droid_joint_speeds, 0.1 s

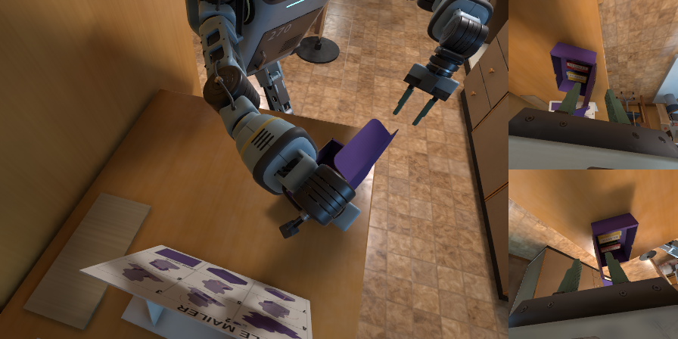R joints 110 34 -58 33 91 -107 -95, 634 -376 983, -9 46 -88, -99 -13 3, 44. L joints 116 18 -83 77 100 -71 -24, 581 -14 991, 5 -47 -88, 99 14 -2, 45. Torso joints 410. Base. Camera 752 -691 1544, -44 37 -82, 64 77 1

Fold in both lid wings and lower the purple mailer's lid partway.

[-0.25, 0.21, -0.40, 0.50, 0.42, 0.42, 0.26, 0.60, -0.11, -0.12, -0.26, -0.10, -0.05, 0.33, 0.05, 0.59, 0.009, 0.000, 0.000, 0.00]
